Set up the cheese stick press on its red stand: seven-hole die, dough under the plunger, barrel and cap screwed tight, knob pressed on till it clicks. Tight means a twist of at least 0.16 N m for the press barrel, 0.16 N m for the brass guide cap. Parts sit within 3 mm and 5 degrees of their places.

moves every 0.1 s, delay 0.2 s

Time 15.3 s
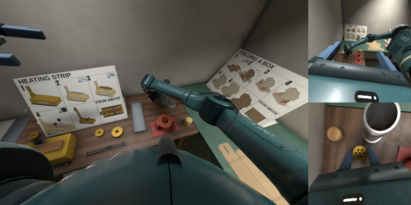C548 R510626364535590527561500421044e551569303 L428527314597516521520509402110e369569248 E506548

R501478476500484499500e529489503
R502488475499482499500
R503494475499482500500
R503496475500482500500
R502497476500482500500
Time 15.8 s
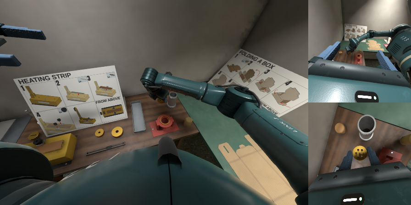C548 R510612353526590535580500440044e567565304 L428527314597515521520509402110e369569248 E506548

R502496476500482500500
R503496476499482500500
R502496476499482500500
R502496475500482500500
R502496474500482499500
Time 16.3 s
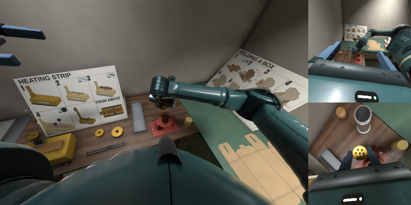C548 R511610339512590542596500471044e579564301 L428527314597515521520509402110e369569248 E506548

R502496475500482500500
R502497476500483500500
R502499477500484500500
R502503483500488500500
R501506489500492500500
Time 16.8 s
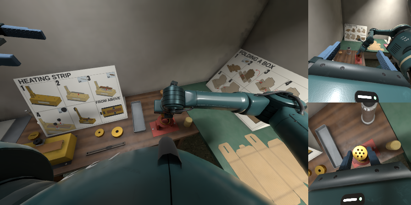C548 R512608325498590544600500505044e589563297 L428527314597515521520509402110e369569248 E506548

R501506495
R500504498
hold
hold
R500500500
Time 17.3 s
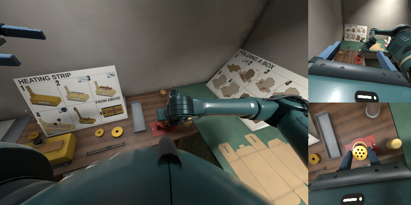C548 R513611321493590544599500515044e592565295 L428527314597516521520509402110e369569248 E506548

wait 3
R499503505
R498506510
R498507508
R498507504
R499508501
